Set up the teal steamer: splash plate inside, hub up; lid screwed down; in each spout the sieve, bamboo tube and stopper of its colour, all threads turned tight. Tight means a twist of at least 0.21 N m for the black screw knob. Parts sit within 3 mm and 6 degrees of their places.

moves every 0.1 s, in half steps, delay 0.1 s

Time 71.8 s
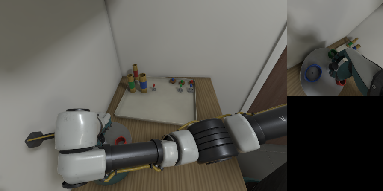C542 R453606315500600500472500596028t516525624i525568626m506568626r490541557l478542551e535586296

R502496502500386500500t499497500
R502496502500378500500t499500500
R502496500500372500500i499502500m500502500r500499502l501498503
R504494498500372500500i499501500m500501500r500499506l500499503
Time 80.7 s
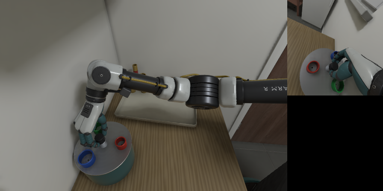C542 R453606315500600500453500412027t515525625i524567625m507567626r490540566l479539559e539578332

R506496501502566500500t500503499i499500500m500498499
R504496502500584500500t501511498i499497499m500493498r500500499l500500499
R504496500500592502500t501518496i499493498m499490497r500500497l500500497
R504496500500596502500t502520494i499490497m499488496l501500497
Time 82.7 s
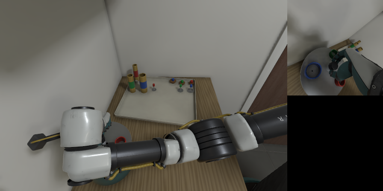C542 R453606315500600500462500592030t516525624i524570626m506569626r491540557l478541551e537590300

R502496502500376500500t500499500r500500502l501500501
R502496500500374500500m500500499r500501504l500500501
R504494498500376500500t499500500r500500505l501499505
R504494498498378500500r500499504l500499504
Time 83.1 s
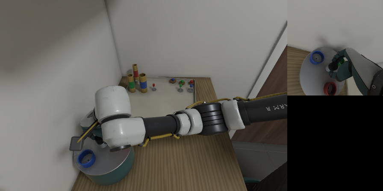C542 R453606315501600501408500540033t516523624i524571626m506571626r491540559l478541552e545596325

R504494498498382500500r500498503l500499502
R502492500496392500500r500500502l500500502
R502492500496400500500r500500502
R500492500496406500500
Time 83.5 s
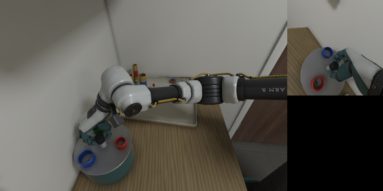C542 R454607315501600502406501466033t515523624i524571626m507571625r491539564l478540556e549584344

R500494502498406500500r499500502l500500502
R502496500498416502500r499501501
R504496498498432502500
R506496497500456502500
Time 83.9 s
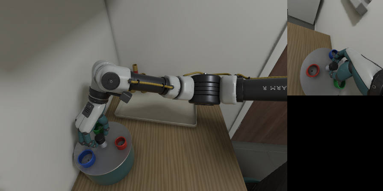C542 R453606315501600500441500420033t515523624i524571626m507571625r490540566l478540559e542580336

Rl501499501
hold
hold
hold
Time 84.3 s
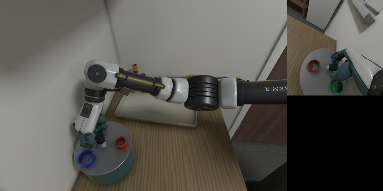C542 R453606315500600500457500410033t515523624i524571626m507571625r490540566l479539560e538577330

R506496499t500505500i499493500m500495500
R506496499500504500500
R506496499500518500500t500505500i500493499m500495500
R506496501500536500500t500504499i500496499m500498499
R506496501500552500500t502513497i499493498m499495498r500500498l500500498
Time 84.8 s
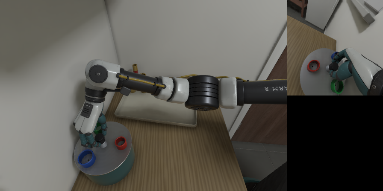C542 R453606315500600500454500411027t515525625i524566626m507567626r490540566l479539560e539578332

R506496501500562500500t503521494i498489497m499491496r500500497
R504496500500572500500t503522493i498487496m499489496l501500497
R504494500500578502500t503522493i498486495m500488495r500500497
R504494500500582502500r500500497l501501497
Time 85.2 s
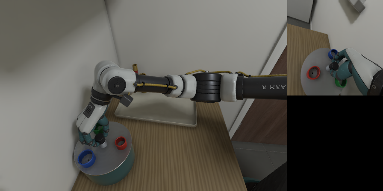C542 R453606315501600501425501434024t514528624i524566626m506567625r490540563l479539557e546581343

R504494500500580502500m500488496
R504494500500582500500i497486496r500500497l500500498
R504494500500582500500l500500498
R504494500500582500500r500501497l500500498
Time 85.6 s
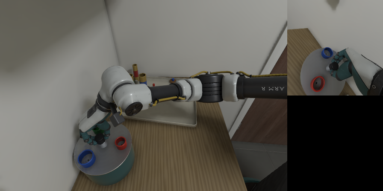C542 R453606315500600500402500481023t515528624i525565626m506567625r490540560l479540554e549586344

R504494502500580500500
R506494501500580500500r500501498l500501498
R506494501502580500500
R506494501502580500500
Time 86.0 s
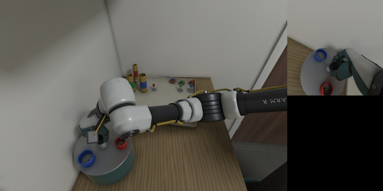C542 R453606315500600499405500532023t516528624i524566626m506567625r490541557l479540552e546595329

R506494499502582500500r500502499l500501499
R506494501502580500500
R506494501502580500500
R506494501502576498500
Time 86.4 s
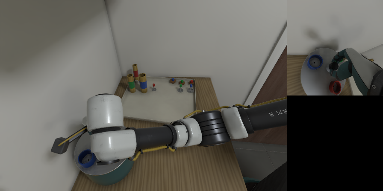C542 R453606315499600500434500575023t516528624i524566626m506567625r490542556l478541551e541595310

R506494499502572498500
R506494499500562500500
R506494499500548500500t500517495i498489497m500492497
R506494501500514500500t500506499i499496499m500497499
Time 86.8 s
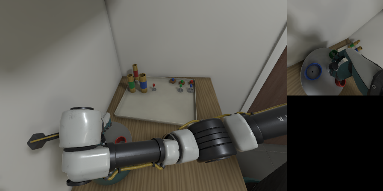C542 R453606315500600500475500597023t517528624i524566626m506566625r490543556l478542551e535587297

R506494501500478500500t500499500i500501500m500501500
R504494502500438500500t500497500i500503500m500503500
R504496502500412498500t499496500i500504500m500504500
R502496502500390500500
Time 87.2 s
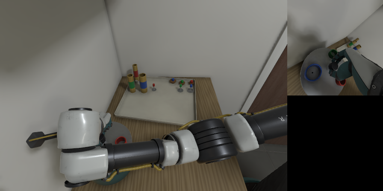C542 R453606315500600500469500595028t517525624i525569626m506568626r490543556l478542551e536589299

R502498502500378500500i500503500m500501500r500499502l500499501
R502496500500374500500t499500500i499501500r500499504l500499503
R504496498500374500500l501498506
R504496496500376500500t499500500i500499499r500499506
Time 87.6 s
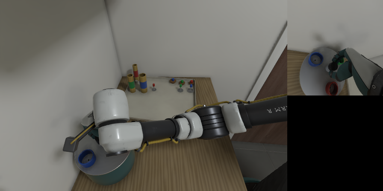C542 R453606315500600501413500550034t516523625i524572626m506571626r490542558l478541552e544596322

R504494496498380498500t499500500i500499499l500500502
R504494498498386498500r500499505l500500502
R502492500496396500500r500500502l501499502
R500494500496404500500r500500502l501499503
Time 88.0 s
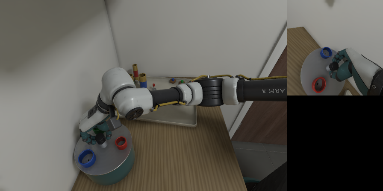C542 R454606315501600502403501474033t515523625i524571625m506571626r490541564l478540557e549585344

R500494502496406500500
R502496500498410500500
R504496500500424502500
R506494495500444502500
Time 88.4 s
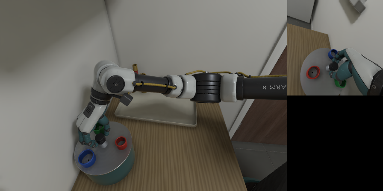C542 R453606315501600500435501424033t515523624i524571625m506571626r490541566l479539559e543580339

R506494497500470500500
R506496499500486500500
hold
hold
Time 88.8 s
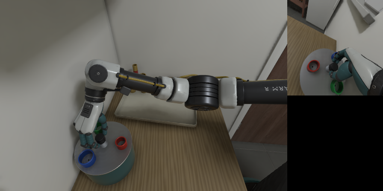C542 R453606315500600500457500410033t515523625i524571625m506571626r490541566l479539559e538577331

R504496500t500502500m500498500
R504496500500502500500t500505500i500496500m500494500
R504496500500506500500t500505500
R504496500500520500500t499500500i500496500m500494500
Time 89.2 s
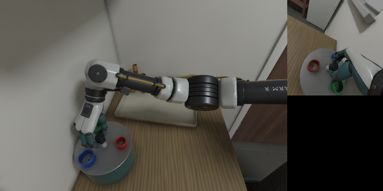C542 R453606315500600500457500410028t515525625i524569625m506568626r490541566l479539559e538577330

R504496500500536500500i500496500m500500499
R504496502500552502500t500500499i500495500m500500499
R504496502500562502500t501506499i500499500m500496499
R504496502500570500500t502514497i499496499m500491498r500500498l500501498
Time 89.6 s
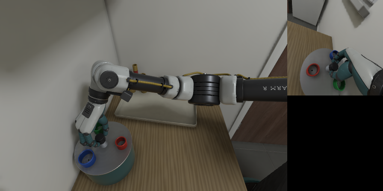C542 R453606315500600500436500423028t514524624i524566626m506568626r490541566l479539559e542580337

R504496500500576500500t502522494i498491497m499487496r500500497l500500497
R504496500500582500500t502523493i498488496m499486494l501500497
R504496500500582502500t501519495i498490497m499488495r500500497l501501497
R504494500500582502500t502521494i498490497m500487495r499500497l501501498
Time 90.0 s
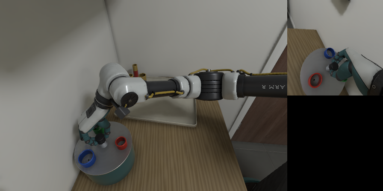C542 R453606315500600501407500462024t515527624i524565625m506566626r491540563l479539556e549582346

R504494500500580500500t502522493m500486494l500500498
R504494500500582500500t501515496i499493498m500489496r500500497l500500498
R504494500500582500500t501517495i499492497m499488495l500500498
R506494499500582500500t501515496i499493498m499489496r500501497l500501498
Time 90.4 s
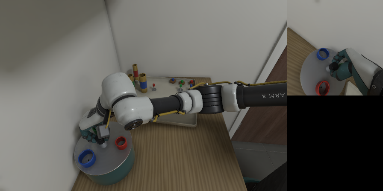C542 R453606315500600500401500513024t514527624i524566625m507567626r490540560l479540553e548591338

R506494501500582500500t502517495i499492497m499488495
R506494501502582500500t504519494i498491497m499486494r500501498l500501499
R504494502502582500500t505521494i498490497m499484494l500501499
R504494502502582500500m499485494r500501499
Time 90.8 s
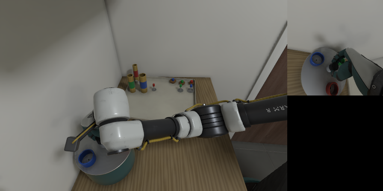C542 R453606315500600500421500561024t511527624i524565625m506567626r490541557l479541552e543596319

R504494500500478500500t508522494
Rt510522494i498492498m499484494r499501499
Rt512522493
Rt506523493m500486495
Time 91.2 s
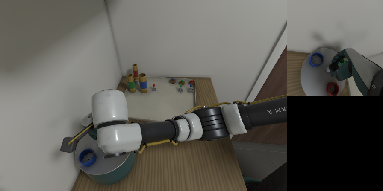C542 R454606315500600500420500560024t514526624i524565625m506566626r490542556l478541551e543596317

hold
R502496498500496502500t503514496i499494498m500492497
R502496498500488502500t501502500i500499500m500498500
R502496500500480500500t501498500i500502500m500501500
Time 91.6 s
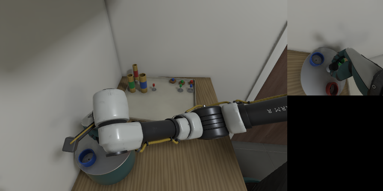C542 R454606315500600500419500558025t514526624i524565625m506566626r490543556l478541551e543596318

R502496500500478500500t500497500i500504500m500503500
R504496498498480500500t500497500i500504500m500504500
Rm500503500
R504494500500494500500t500499500m500502499r500498502l500499502
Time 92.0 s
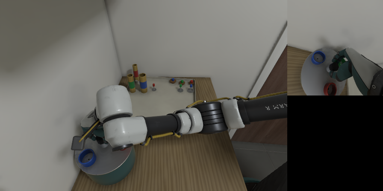C542 R453606315500600499412500547032t514522625i524569625m506570626r490543556l478541551e544596322

R502496500i500501500r500498506l501498505
Rt500501500r500500505l500499504
Rr500500503
Rr500500502l500500502
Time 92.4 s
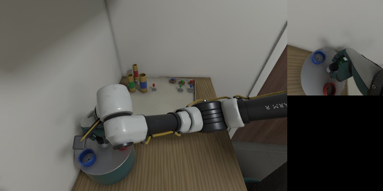C542 R453606315500600500411500546033t514522625i524570625m506571625r490541561l478540555e544596323

Rr500500502
Rr500500502
Rr500500502l501500502
R502496502r500500502
hold
Rm501500500r500499501l500500501
Rr500499501
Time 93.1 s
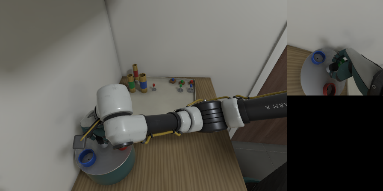C542 R453606315500600500411500546033t515523625i524571625m506571625r490540566l479540559e544596323

Rt501500500
hold
R504494500
R506494499500502500500t500505500i500496500m500496500
Rt500506500i500495500m500495500
R506496499500504500500t500503500i500495500m500495500
Rt500500499i500495500m499500500
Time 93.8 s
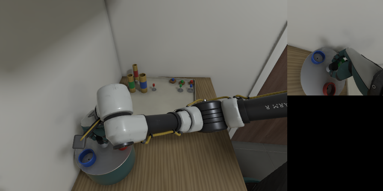C542 R454606315500600500412500547027t515525625i524567626m507568625r490540566l478540559e544596323

Rt500513497i499495499m499495498r500500499
R504498498t502527491i498489496m499488495r500500497l501500498
R504502498500502500500t503531489i497486495m500486494
R502506500500506500500t502526491i498487496m500488495r500500497l501500497
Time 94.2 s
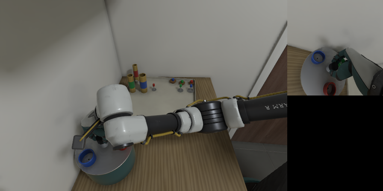C542 R454606315500600500412500548024t515528624i524566625m506567625r490540564l479540558e544596323

R502508500500512500500r500500497
R502508500500520500500t503529489i498485495m499486495l500500498
R502508500500530500500t504533487i497484495m499485494r500500497l500500498
R502508500500536498500t505535485i497483494m499483493l500501498
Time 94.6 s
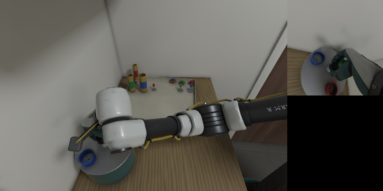C542 R454607315499600500417500555023t514528624i524565625m506567625r490540561l479540555e544597320

R504508500500540498500r500501497l500501498
R504506502500538498500t508535485l500501498
R504506502500536498500r500501498l500501498
R504506502500526498500t512534486m500482493r500501498l500501498
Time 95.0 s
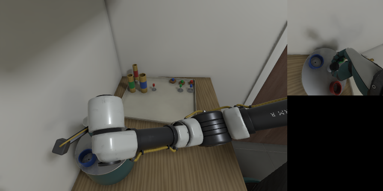C542 R453607314499600499432500573022t509529624i525564625m506567625r490541558l478541553e541596312

hold
Rt515535485r500501499
hold
hold
R506506503500512498500t516535485m498481492r499502500
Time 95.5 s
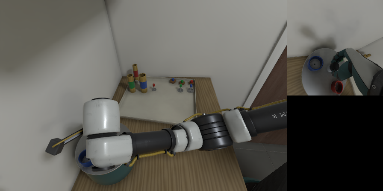C542 R453607314499600499438500578021t509529623i525563624m507568625r490542556l478542551e540595309

R506506503500520498500
R506506503500518498500
Rt517535484
hold
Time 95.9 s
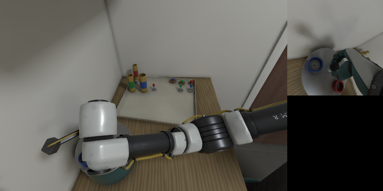C542 R453607314499600499444500583021t509529624i525563624m505567625r489543556l478542551e540594307

hold
R504504502t509519495i497492498m500490497
R504502502t499500500i500499500m500499500
R504498502t499498500i500502500m500502500
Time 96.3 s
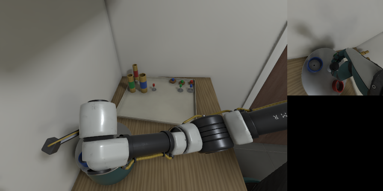C542 R453607315499600499444500583022t510528624i525564625m505568625r489543556l478542551e540594307

R506492501t500496500i500504500m500504500
R506490501t502491500i500509500m500509500r500499502l500499501
R504486500t504491500i499509500m501507500r500498506l501497503
R504478500t504495500i499506500m501502500r500499504l500499504
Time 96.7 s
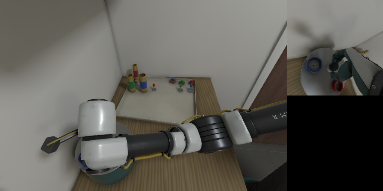C542 R454606315500600499445501583037t510521624i525571625m505574625r490543557l478541552e539594306

R502466500t503500500i499502500r501497504l501499503
R502450500r500499504l500501504
R502440500t501506500i499495500m500495500r500499505l501499505
R504440500t501505500i499491500m500491500
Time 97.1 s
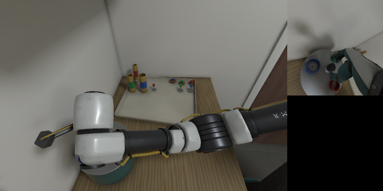C542 R454600315500600499445501583040t514519624i524575625m506574625r490540564l478540557e538592305

R504450500i500496500m500496500
R504470500t501503500i500496500m500496500
Ri500497500m500497500
Rt500503500
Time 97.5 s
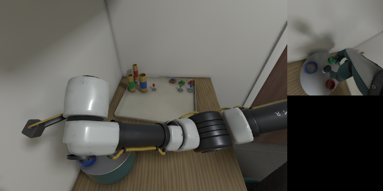C542 R454593315500600499445501583028t515524624i524567625m506567625r490540566l479539560e535587303

R502496500t500503500
Rt500503500m500499500r500500499
Rt501513497i499494499m500493498r500500497l500501498
Rt500505499i500498500m500498499r500500499l500500499 B500500497
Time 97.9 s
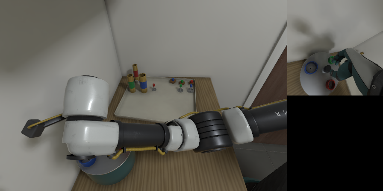C542 R454593315500600499445501583021t515528624i524565625m506564625r490540566l479539560e535587303

Rt501512497i499494499m500495498r500501498l500500498 B500501489
Rt499494502i501504501m500505502r500500502l500500501 B500501477
B500502464
B501503451
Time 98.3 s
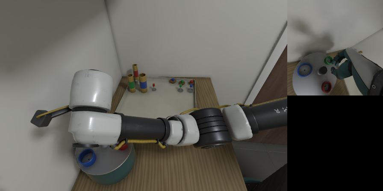C542 R456593323500600499449500586013t515534623i523562625m506563625r490540565l478539559e537587306

Rm500501500 B501503442
B501503433
B501504427
B501505422
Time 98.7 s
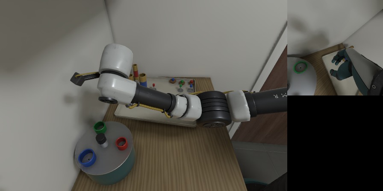C542 R468593354500600499464501593021t515529624i524565625m506565625r490540566l478539559e544587322

B501505419
B501504418
B501504421
B501504423
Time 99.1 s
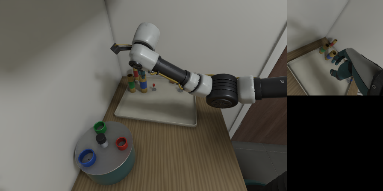C542 R493592391500600499486501599021t515529624i524565625m506565625r490540566l478539559e559587342

B500504430
B500503439
B500503448
B501502459
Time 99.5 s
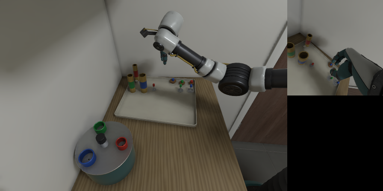C542 R521592417499600499506501600021t515529624i524565625m506565625r490540566l478539559e577587357

B501502471
B500501483
hold
hold
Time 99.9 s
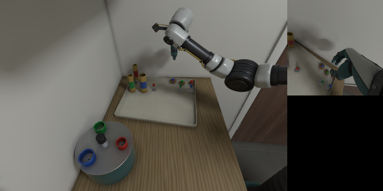C542 R532593425500600499513501599021t515529624i524565625m506565625r490540566l478539559e585587362

hold
hold
R493504496500494500500
R484514493500488500500
R470530491500480500500
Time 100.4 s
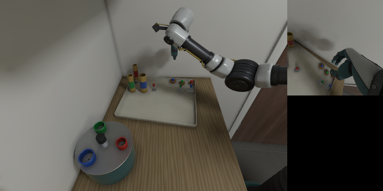C542 R532593425500600499513501599021t515529624i524565625m506565625r490540566l478539559e586587362

R457542490501474501500
R443556487501466501500
R437564485500460500500
R435566485500458500500
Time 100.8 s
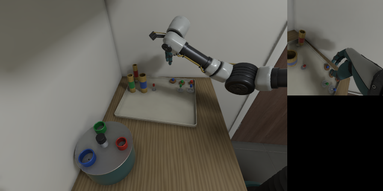C542 R524601424500600500497500600021t515529624i524565625m506565625r490540566l478539559e585590360

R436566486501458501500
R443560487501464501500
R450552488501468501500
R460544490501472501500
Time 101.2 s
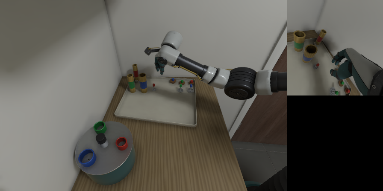C542 R512614422500600500471500596021t515529624i524565625m506565625r490540566l478539559e583592356

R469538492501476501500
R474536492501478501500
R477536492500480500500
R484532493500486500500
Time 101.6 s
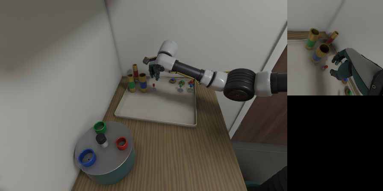C542 R504623420500600500455500589021t515529624i524565625m506565625r490540566l478539559e581591354

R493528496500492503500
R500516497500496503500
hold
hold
